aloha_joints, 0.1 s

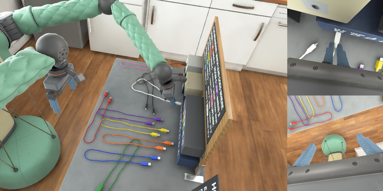R joints 119 48 -93 118 -65 97 -110, 619 -169 308, 0 0 -100, 0 -100 0, 110. L joints 106 29 -119 79 88 -58 56, 1014 176 46, 40 3 -92, 6 -100 0, 11. Torso joints 451. Camera 968 -636 902, -10 68 -72, 97 23 8
[1.856, 0.502, -2.080, 1.370, 1.538, -1.004, 0.970, 0.10, 2.076, 0.844, -1.631, 2.056, -1.133, 1.692, -1.912, 1.00, 0.451]

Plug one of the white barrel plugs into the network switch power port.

[1.858, 0.503, -2.081, 1.375, 1.531, -0.999, 0.978, 0.14, 2.076, 0.844, -1.631, 2.057, -1.133, 1.692, -1.912, 1.00, 0.451]
